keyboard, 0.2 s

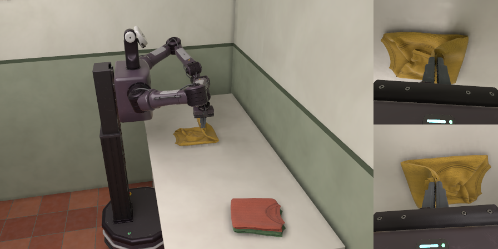R 72 969 1695, -2 99 13, -99 0 -16, 2. L 48 968 1837, 2 99 -13, 99 0 17, 4. Base. Camera 1087, -1 49 87, 100 2 0

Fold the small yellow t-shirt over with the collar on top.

R> a16 f11 s3 x2 L> a16 f11 s3 x4
